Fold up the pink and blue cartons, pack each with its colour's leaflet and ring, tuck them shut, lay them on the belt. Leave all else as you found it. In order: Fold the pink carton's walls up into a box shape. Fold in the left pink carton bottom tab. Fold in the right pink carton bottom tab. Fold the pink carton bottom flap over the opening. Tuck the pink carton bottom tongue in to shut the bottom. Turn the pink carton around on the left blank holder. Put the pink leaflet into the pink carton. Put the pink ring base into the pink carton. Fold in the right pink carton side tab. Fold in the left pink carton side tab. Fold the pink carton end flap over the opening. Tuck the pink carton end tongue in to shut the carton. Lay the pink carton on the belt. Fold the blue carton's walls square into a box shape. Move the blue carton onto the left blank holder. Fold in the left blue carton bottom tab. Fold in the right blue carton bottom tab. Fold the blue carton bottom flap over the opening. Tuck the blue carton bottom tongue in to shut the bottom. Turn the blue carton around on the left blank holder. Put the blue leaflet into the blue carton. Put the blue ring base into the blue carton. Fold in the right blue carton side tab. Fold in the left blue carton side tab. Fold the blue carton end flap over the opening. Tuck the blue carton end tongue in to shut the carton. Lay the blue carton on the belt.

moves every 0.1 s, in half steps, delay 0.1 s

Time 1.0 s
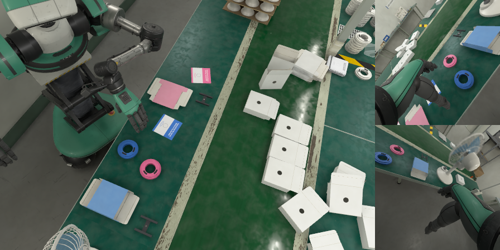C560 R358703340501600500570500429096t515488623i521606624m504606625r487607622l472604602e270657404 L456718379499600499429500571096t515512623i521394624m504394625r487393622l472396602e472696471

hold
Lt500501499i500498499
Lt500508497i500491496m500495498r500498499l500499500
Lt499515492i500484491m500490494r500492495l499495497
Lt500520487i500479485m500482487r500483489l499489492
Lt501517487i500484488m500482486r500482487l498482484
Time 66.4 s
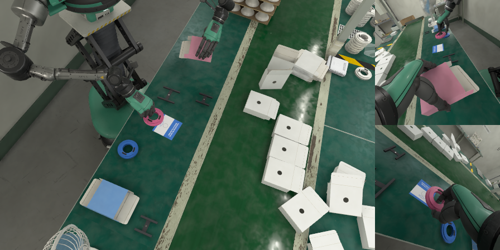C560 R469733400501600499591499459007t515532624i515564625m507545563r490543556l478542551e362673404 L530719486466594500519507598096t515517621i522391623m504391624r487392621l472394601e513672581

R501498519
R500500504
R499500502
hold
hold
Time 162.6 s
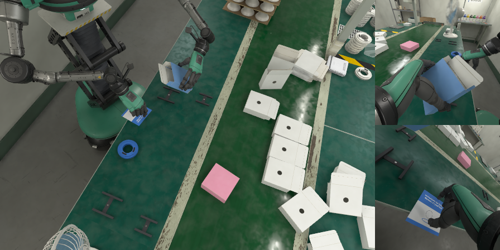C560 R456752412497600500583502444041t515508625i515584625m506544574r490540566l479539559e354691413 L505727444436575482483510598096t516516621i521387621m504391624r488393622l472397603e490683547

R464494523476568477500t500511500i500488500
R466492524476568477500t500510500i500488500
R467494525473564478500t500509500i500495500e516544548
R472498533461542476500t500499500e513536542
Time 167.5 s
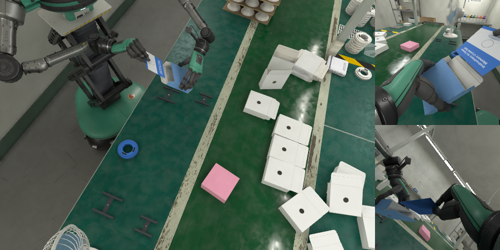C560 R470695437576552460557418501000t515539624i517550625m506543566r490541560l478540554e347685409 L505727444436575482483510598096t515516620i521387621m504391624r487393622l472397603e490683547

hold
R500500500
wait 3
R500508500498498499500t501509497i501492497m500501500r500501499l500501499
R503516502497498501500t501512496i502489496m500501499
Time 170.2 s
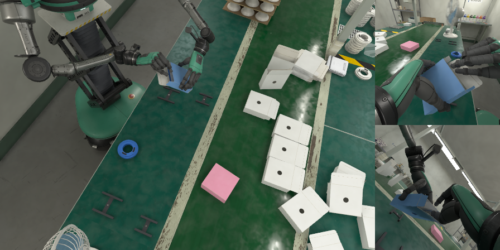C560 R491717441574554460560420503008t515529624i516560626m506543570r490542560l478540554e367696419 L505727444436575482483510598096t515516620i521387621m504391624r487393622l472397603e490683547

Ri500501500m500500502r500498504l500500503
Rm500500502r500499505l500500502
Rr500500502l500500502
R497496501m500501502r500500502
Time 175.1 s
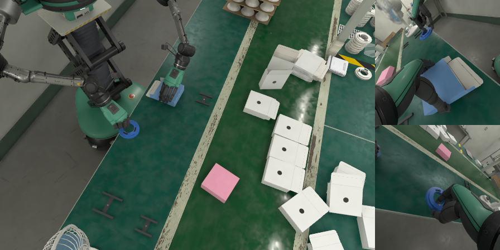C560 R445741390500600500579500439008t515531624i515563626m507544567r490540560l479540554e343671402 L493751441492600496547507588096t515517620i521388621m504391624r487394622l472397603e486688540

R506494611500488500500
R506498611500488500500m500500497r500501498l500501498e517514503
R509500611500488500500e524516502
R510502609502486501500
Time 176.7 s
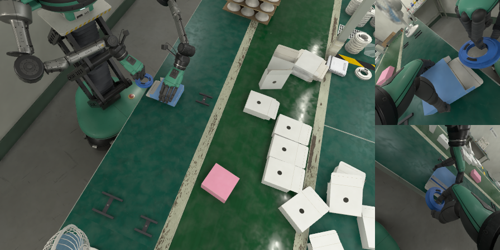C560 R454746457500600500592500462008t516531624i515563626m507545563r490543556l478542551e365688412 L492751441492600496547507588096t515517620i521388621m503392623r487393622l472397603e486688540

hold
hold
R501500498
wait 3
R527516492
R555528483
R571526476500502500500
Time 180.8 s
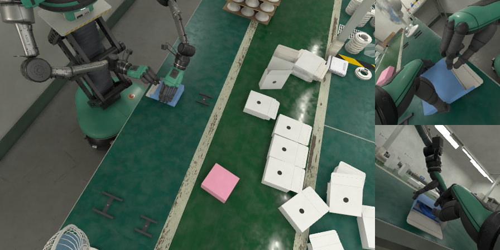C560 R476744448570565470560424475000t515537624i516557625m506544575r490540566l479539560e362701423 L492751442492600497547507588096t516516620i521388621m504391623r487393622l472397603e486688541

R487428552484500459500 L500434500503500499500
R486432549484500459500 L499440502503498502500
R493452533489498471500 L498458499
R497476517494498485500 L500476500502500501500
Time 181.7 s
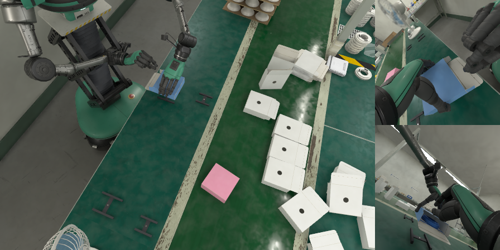C560 R474728459586537465535407486000t515537624i516557625m506544575r490540567l479539560e363704427 L492737442492600499547505588096t516516620i521388621m504391623r487393622l472397603e490683542

R507506513495502488500t500494500i499505500e522506514
R512514527489502478500
R515520534488500473500
R515524534490500474500
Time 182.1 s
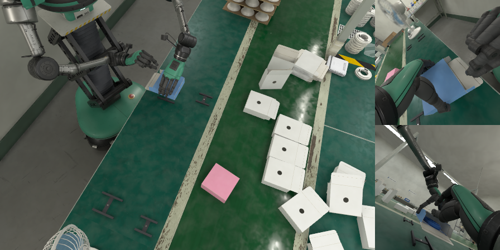C560 R476729461588530463527404489005t515532624i516560625m506544575r490540567l479539560e367706430 L492737441492600499547505588096t515516620i521388621m503391623r487393622l472397603e490683542

R515538531494500483500i500501500
R514554528
R513560514
R510552499
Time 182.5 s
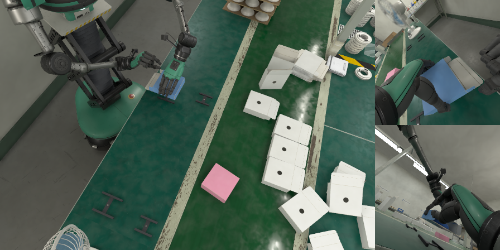C560 R479736467591516462515401494007t515531624i515562625m506544575r490540567l479539560e375710442 L492737442492600499547505588096t515516620i521388621m503391623r487393622l472397603e490683542

R511532485
R508512477
R498502471
R486500467
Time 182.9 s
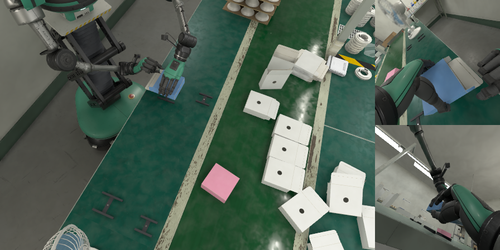C560 R481743465591516462515401494007t515531624i516562625m506544575r490540567l479539560e378710446 L492737442492600499547505588096t515516620i521388621m503391623r487393622l472397603e490683542

R487500470
R498500471 Lt498495502m501502501
R508500477
R515500481
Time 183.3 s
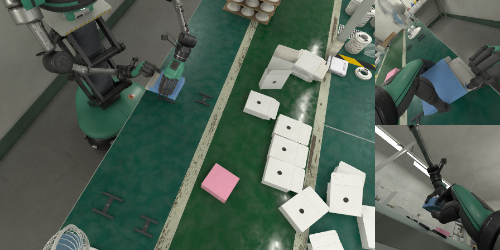C560 R479744459591517462515401494007t515531624i516562625m506544575r490540567l479539560e375710442 L492737442492600499547505588096t515517620i521388621m503391623r487393622l472397603e490683542

R519498490
R518498496
R513498501
R504500500
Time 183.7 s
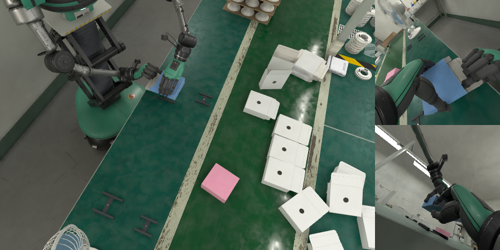C560 R483743457591517462515401494007t515531624i516562625m506544575r490540567l479539560e377709443 L492737442492600499547505588096t515517620i521388621m504391624r488393622l472397603e490683542

R482500499
R457498494
R434500474
R423502450
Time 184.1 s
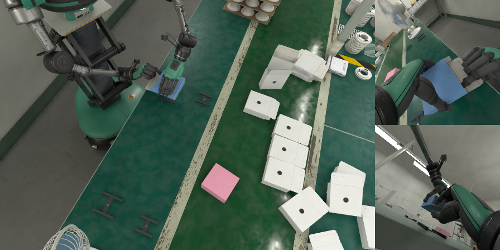C560 R480743456591517462516401494007t515531624i516562625m506544575r490540567l479539560e375709441 L492737442492600499547505588096t515517620i521388621m504391624r488393622l472397603e490683542

R430504421e446478437
R446502405
R470500410
R491500431
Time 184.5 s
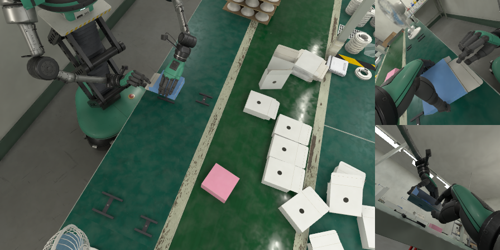C560 R466744442591517462516401494007t515531624i516562625m506544575r490540567l479539560e364706429 L492737442492600499547505588096t515517620i521388621m504391624r488393622l472397603e490683542

R512498458
R525496480500500500500
R525496509
R515500527
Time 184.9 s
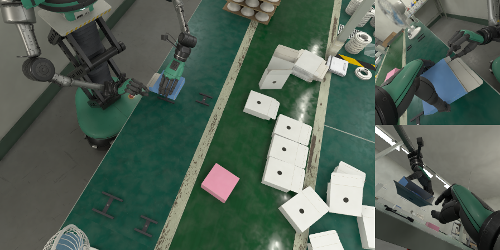C560 R467744432591517462515401494007t515531624i516562625m506544575r490540567l479539560e363703426 L492737442492600499547505588096t515517620i521388621m504391624r488393622l472397603e490683542

R512502532
R517500523
R523498513
R524498502
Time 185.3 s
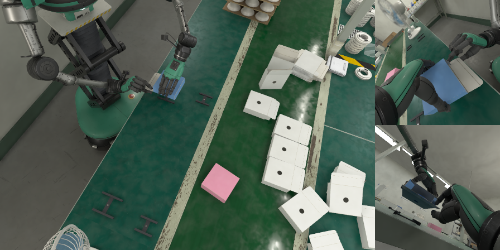C560 R470744437591517462515401493007t515531624i515562625m506544575r490540567l479539560e366705429 L492737442492600499547505588096t515517620i521388621m504391624r488393622l472397603e490683542

R522498494
R517500491
R509500492
Lt500494501m500502500r500504501
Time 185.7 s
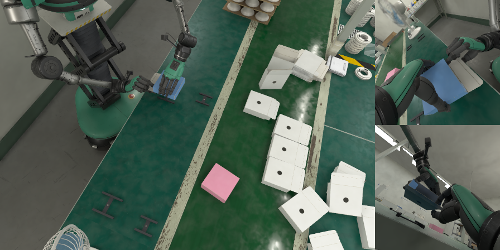C560 R475744436591517462515401494007t515531624i516562625m506544575r490540567l479539560e369705430 L492737442492600499547505588096t515517620i521388621m504391624r488393622l472397603e490683542

R488498514
R473496531 L500500500
R473494535501500503500 L500506500
R487490527501500503500 L499514502
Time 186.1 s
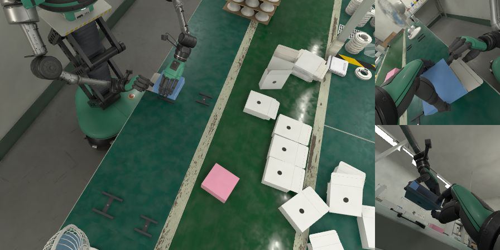C560 R473744439591517462516401493007t515531624i516562625m506544575r490540567l479539560e368705430 L492737442492600499547505588096t516516620i521388621m504391623r487393622l472397603e490683542

R502494524502500505500 L499528502
R511502522502500508500 L500540500
R513510521504500509500t500501500 L500550500
R511512518504500509500 L498550499
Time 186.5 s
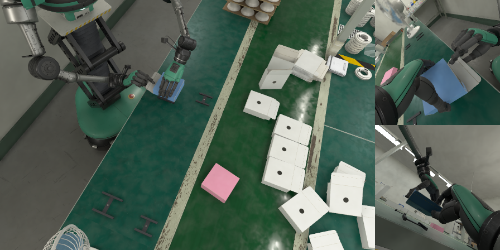C560 R472743444590521462520402492008t515530624i516562625m506544575r490540567l479539560e366706430 L492742442492600499547505588096t516516620i521388621m504391623r487393622l472397603e489685541

R507510513e510498503 L498538499t498495501i500508503
R503506506503500504500t500503500i500499500 L500524500
Rt500505500i500496500 L500512500
R502500501501500503500 L499508502
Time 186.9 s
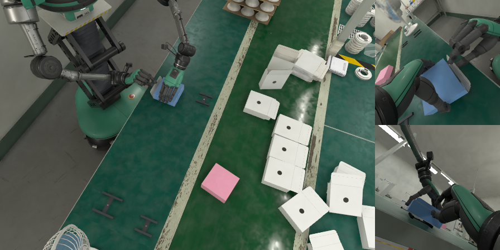C560 R474745447589526463524403490007t515531624i516562625m506544575r490540567l479539560e368706431 L492751441492600499547505588096t516517620i521388621m504391623r487393622l472397603e486687540

Rt500502500i500499500 L499508502500500500500
Rt500506498i501495498m500500498r500500498l500500499
R500500500t500508498i501494498m500500497r500500497l501500497
Rm500500497r500500497
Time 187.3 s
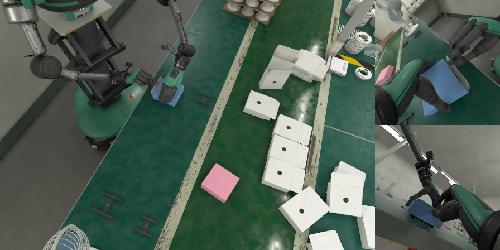C560 R474745447589527463525404490000t515536624i516558625m506544574r490540566l478539560e368706431 L492751441492600498547506588096t516517620i521388621m504391623r487394622l472397603e486688540

Rm500500497r500500497l501501497
Rt500503499i500497500m500500497r500500497l500500498
Rt500499500i500501501m500500497r500500497l500500498
Rt500497501i499504501m500499504r500500504l500500503
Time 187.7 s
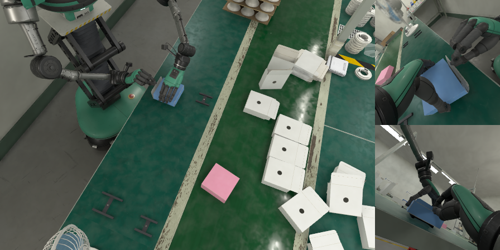C560 R474745447589527463525404490000t515541623i517554624m506544570r490540562l479539556e368706431 L492751441492600497547506588096t516517620i521388621m504391623r487394622l472397603e486688540

Rt500495501i499504501m500499504r500501504
Rt500496501
Rm500500502r500500501
Rl500500501
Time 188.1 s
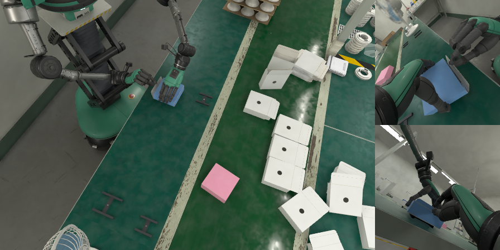C560 R474745447589527463525404490000t515537624i516557625m507543573r490541565l479539559e368706431 L492751441492600497547506588096t516517620i521388621m504391623r487394622l472397603e486688540

Lt497494501r500504501l500501501
R501500498499500497500
R507496499496498486500
R514492499492498477500
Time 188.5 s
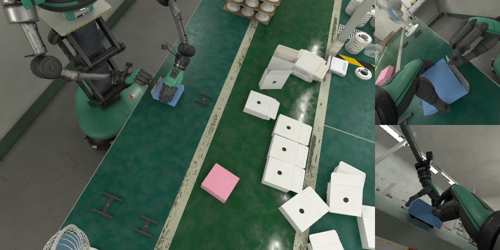C560 R474745447589525463523403490000t515536624i516558625m507543575r490540566l478539560e368706431 L492751441492600497547506588096t515517620i521388621m504392623r487394622l472397603e486688540

R519492499492498482500
R515494497496500491500
R509496496
Lt501495502r501505501l500501501
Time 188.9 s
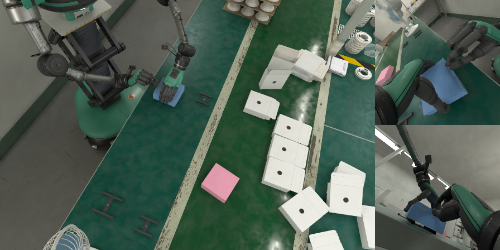C560 R477743447592514463513401495000t515535624i516558625m507543575r490540566l478539560e373707436 L493751441492600497547506588096t513517620i521388621m504391623r487393621l472397603e486688540

Rt500501500
Rt500501500
R504500497 Ll501500500
hold
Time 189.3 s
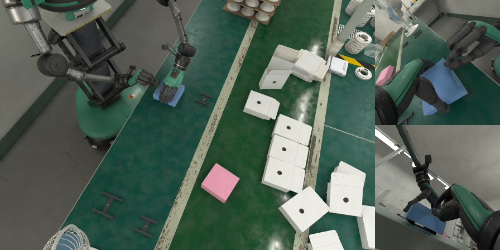C560 R477743447592514463513401495000t515536624i516558625m507543575r490540566l478539560e373707436 L493751441492600497547506588096t514517620i521388621m504391623r487393621l472397603e486688540

hold
Lt501494502m500502501l500503501
R501500498
R491506500 Ll499500500
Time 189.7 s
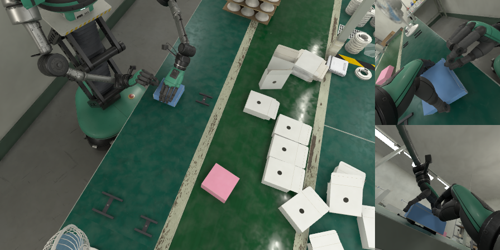C560 R477743447592514463513401495000t515537624i516558625m507543575r490540566l478539560e373707436 L493751441492600497547506588096t514517620i521388621m504391624r487393621l473397603e486688540

R484516500t500499501 Ll499498499
R488522500498500495500
R500520500497500494500 Li500508503l500497498
R508508498505500512500
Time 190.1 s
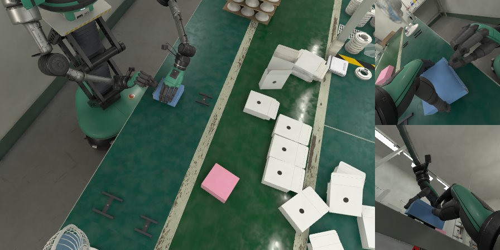C560 R475746447592512463511401495000t515536625i516558625m507543575r490540566l478539560e373708437 L493751441492600498547506588096t515517620i521387621m504391624r487393621l472396602e486688540

R510498494514500536500t500500499
R508494493519500547500
R507496495518500549500
R505498498517500547500
